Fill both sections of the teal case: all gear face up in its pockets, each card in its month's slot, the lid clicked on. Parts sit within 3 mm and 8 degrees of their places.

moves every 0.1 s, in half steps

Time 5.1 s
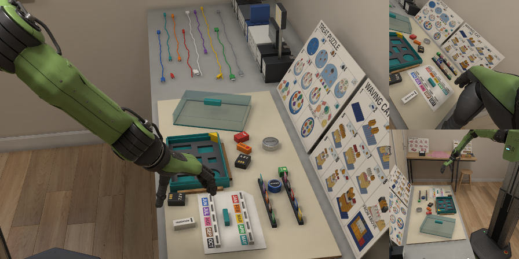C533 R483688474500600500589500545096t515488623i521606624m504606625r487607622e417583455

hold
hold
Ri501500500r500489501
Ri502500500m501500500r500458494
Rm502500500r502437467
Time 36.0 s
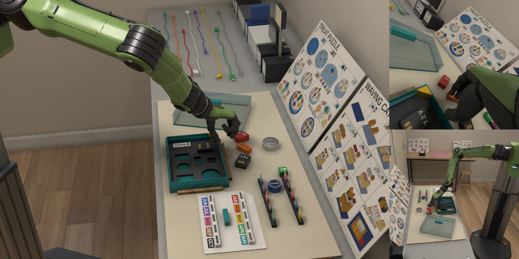C533 R511723580512599497583491554030t515524624i523570626m506569626r490541566e463621525

R562494468497476512500
R557490463501480513500
R552486458503484513500
R539484459504488511500
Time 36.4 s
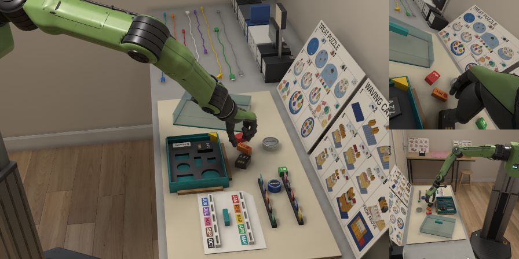C533 R523720572504600499575498566031t515524625i523570626m506570625r490540566e465618528

R525486469502492509500
R514490481501496506500
hold
hold
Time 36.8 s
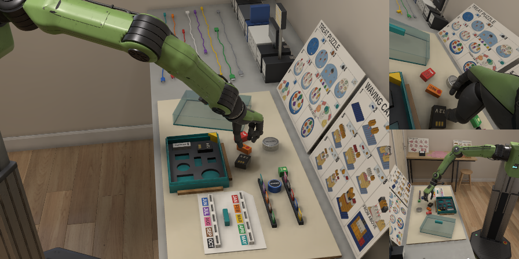C533 R525719568500600500574500568031t515524625i523570626m506570625r490540566e465617529

R500500500
R500500500
hold
B500500501
B500500510
B500500524
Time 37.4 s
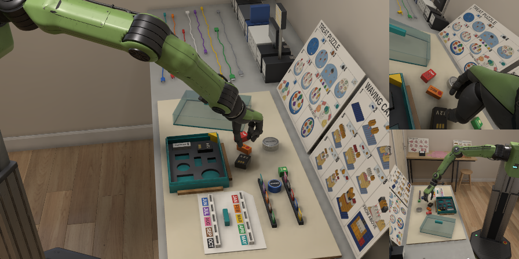C533 R525719571500600500573500569031t515524625i523570626m506570625r490540566e465617530

R499500504 B500500533
B500500527
hold
R501500496
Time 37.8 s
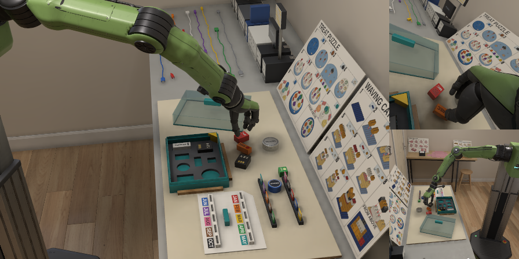C533 R524719583500600499568500573031t515524625i523570626m506570625r490540566e467617539

hold
hold
hold
hold
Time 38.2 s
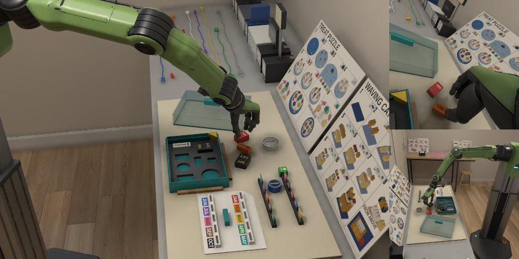C533 R524719582500600500568500573031t515524625i523570626m506570625r490540566e467617538

R501496502
R504494501
hold
hold
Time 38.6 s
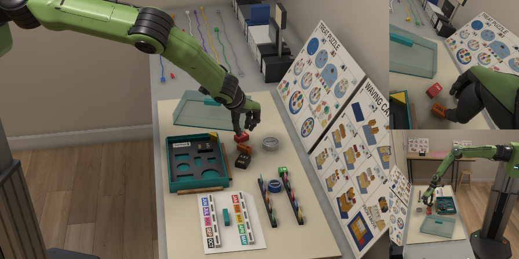C533 R525718582500600500568500573031t515524625i523570626m506570625r490540566e467617539

hold
R500504500
R500518500e499520498
R500534500e499536498
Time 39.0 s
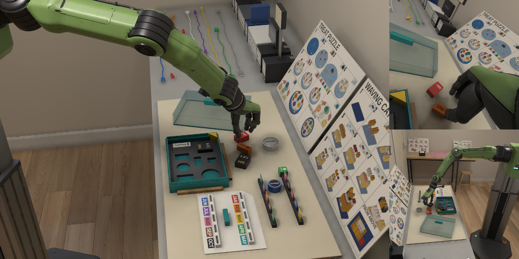C533 R525720582500600500568500573031t515524625i523570626m506570625r490540566e467618539

R500548500e497548495
R502554501e498552493
R501552502e497552495
R501542502e501544502
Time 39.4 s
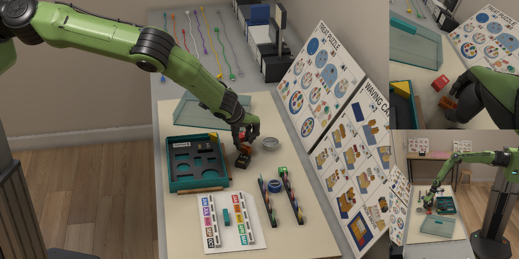C533 R525731582501600500569499573031t515524625i523570626m506570625r490540566e467629538

R501528502e503528505
hold
hold
hold
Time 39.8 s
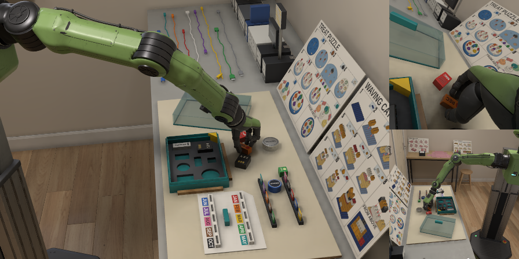C533 R525733582500600500568500573031t515524625i523570626m506570625r490540566e467632539

hold
hold
Rt500506500i500494500m500496501
hold
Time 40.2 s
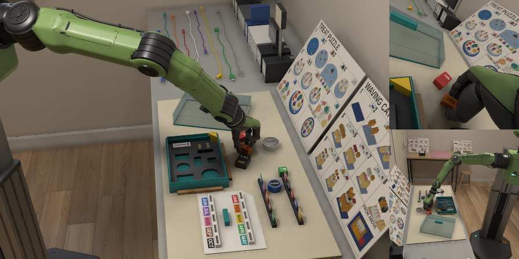C533 R525734582500600500568500573025t515527625i523566626m506568626r490540566e467632539

Rt500506500i500494500m500495500
Rt500505500i500494500m500494500
Rt500505500i500494500m500494500
Rt500500499i500499500m500497500
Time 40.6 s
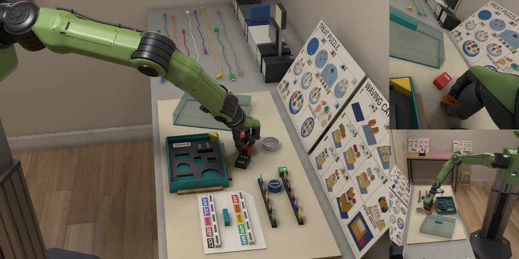C533 R525733582500600500568500573017t515530625i524562627m506562626r490540566e467632539

Rt500506498i500496498m500498498r500500499
Rt501513496i499494497m500496497r500500497
Rt501517495i499492497m500494497
Rr500500497
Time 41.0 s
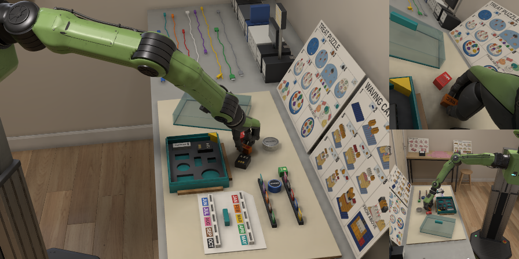C533 R525734582500600500568500573015t515531624i524561625m507562625r490541563e467632539

Rr500500497
Rt502515496
Rr500500497
hold
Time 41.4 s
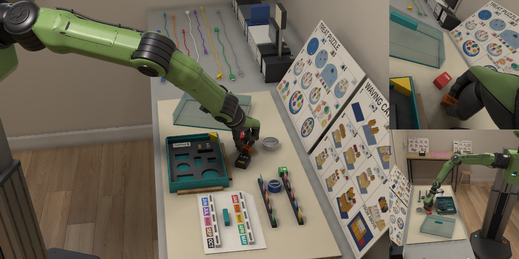C533 R525734582500600500568500573015t515531624i524561625m507562625r490541560e467632539

Rr500501497
R500496500
R500488500e501490498
R500474500r500501498e499476498
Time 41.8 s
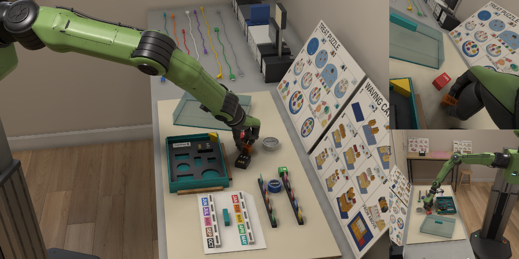C533 R525733582500600500568500573015t515532624i524561625m507562625r490542557e467631539

R498460499e500462500
R498448499e501452502
R498440499e504446507
R498442499e502448507
